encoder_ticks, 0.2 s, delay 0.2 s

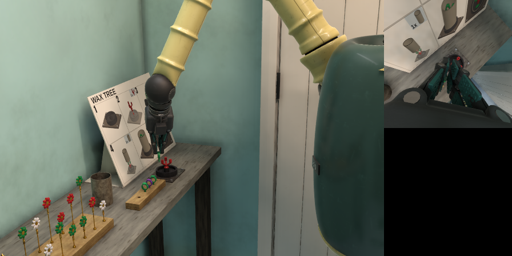R joints 151 14 1 127 105 40 137, 606 -380 121, 11 -45 -89, -98 -21 -1, 8. Torso joints 546. Camera 461 1006 608, 2 -95 -30, -100 -2 -2
3771,2208,2061,3492,3247,2506,3611,8,546

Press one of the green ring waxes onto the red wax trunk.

3756,2216,2051,3452,3356,2565,3668,0,546
